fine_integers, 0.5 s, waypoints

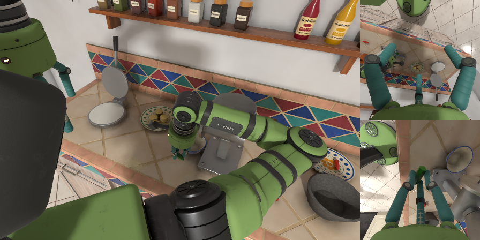R 358 -284 190, 16 3 -99, 98 -11 15, 22. L 286 -23 495, 0 0 -100, 0 100 0, 102. Camera -27 -141 718, 69 -26 -67, -34 -94 1
35839,-28438,19025,22714,20386,2099,2204,28576,-2332,49502,30,-31404,38,10200

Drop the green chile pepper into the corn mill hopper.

37110,-33003,28886,27336,11942,3487,1706,28548,-2334,49511,29,-31410,35,10200
